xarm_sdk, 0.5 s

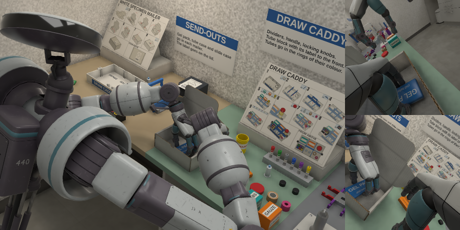R 631 -181 995, 7 1 -100, 98 16 7, 81, tips 21 7 153, 30 108 155, 6 109 154. L 668 -7 877, 1 -3 -100, 3 100 -3, 53, tips 21 -20 153, 30 -93 154, 6 -95 154. Base. Camera -387 -864 1963, 62 55 -56, 70 -72 7
right.set_servo_cartesian([630.8, -181.1, 994.7, 175.9, -0.2, 99.1])
right.set_gripper_position(580)
right.move_thumb(21.2, 7.1, 153.4)
right.move_index(30.2, 108.4, 154.8)
right.move_middle(6.4, 108.9, 154.3)
left.set_servo_cartesian([668.2, -6.7, 876.7, -178.2, 0.7, 178.6])
left.set_gripper_position(381)
left.move_thumb(21.1, -20.3, 153.1)
left.move_index(29.7, -93.0, 154.4)
left.move_middle(6.1, -95.2, 154.3)
base.move(0.0, 0.0, 0.0)

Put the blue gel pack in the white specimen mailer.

right.set_servo_cartesian([630.7, -181.1, 994.6, 175.9, -0.2, 99.1])
right.set_gripper_position(581)
right.move_thumb(21.3, 6.9, 153.4)
right.move_index(30.5, 107.6, 154.6)
right.move_middle(6.4, 109.0, 154.3)
left.set_servo_cartesian([667.7, -6.5, 877.4, -178.2, 0.7, 178.6])
left.set_gripper_position(399)
left.move_thumb(20.8, -18.7, 153.2)
left.move_index(29.7, -94.1, 154.3)
left.move_middle(6.1, -96.2, 154.2)
base.move(0.1, 0.0, 0.0)
